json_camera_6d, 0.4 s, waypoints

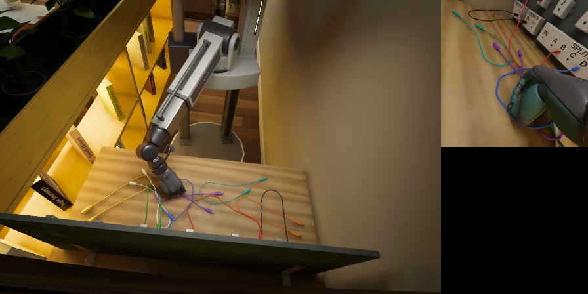R -179 176 970, 10 45 89, 61 67 -41, 0, tips 18 40 103, 20 52 102, 6 36 87, -8 32 78, -18 32 70. Base. Camera 899, 9 -58 -81
{"arm": {"position": [-0.179, 0.176, 0.970], "rotation": [0.784, -0.584, 0.208, 0.612, 0.674, -0.413], "gripper": 0.000, "thumb": [0.018, 0.040, 0.103], "index": [0.020, 0.052, 0.102], "middle": [0.006, 0.036, 0.087], "ring": [-0.008, 0.032, 0.078], "little": [-0.018, 0.032, 0.070]}, "base": [0.000, 0.000, 0.000]}

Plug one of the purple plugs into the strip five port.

{"arm": {"position": [-0.177, 0.176, 0.973], "rotation": [0.782, -0.587, 0.210, 0.615, 0.672, -0.412], "gripper": 0.000, "thumb": [0.017, 0.043, 0.104], "index": [0.020, 0.049, 0.101], "middle": [0.006, 0.036, 0.087], "ring": [-0.008, 0.032, 0.078], "little": [-0.018, 0.032, 0.071]}, "base": [0.000, 0.000, 0.000]}
